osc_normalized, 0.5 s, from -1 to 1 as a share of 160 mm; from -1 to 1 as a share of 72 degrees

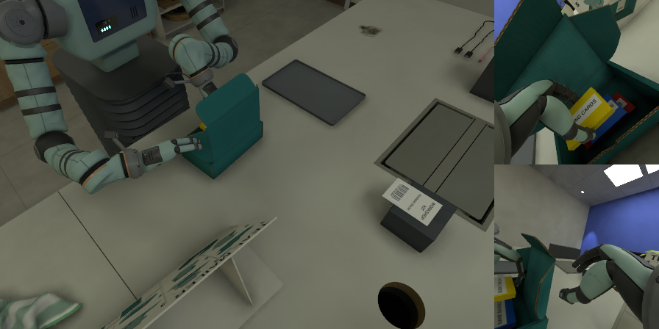R 534 -154 933, 1 79 -61, 72 42 56, 43, tips 12 11 104, 18 67 105, 4 67 105. L 460 8 851, 0 1 -100, -100 2 0, 51, tips 12 -4 104, 18 -68 106, 3 -68 105. Base. Camera 953 -413 1470, -41 45 -79, 76 65 -3

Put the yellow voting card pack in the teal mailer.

[0.000, 0.000, 0.000, 0.000, 0.000, 0.000, -0.07, 0.000, 0.000, 0.000, 0.000, 0.000, 0.000, 0.000, 0.000, 0.000, 0.020, -0.012, -0.104, 0.000, 0.000, 0.000, 0.09, 0.000, 0.000, 0.000, 0.000, 0.000, 0.000, 0.000, 0.000, 0.000, 0.000, 0.000, 0.000]
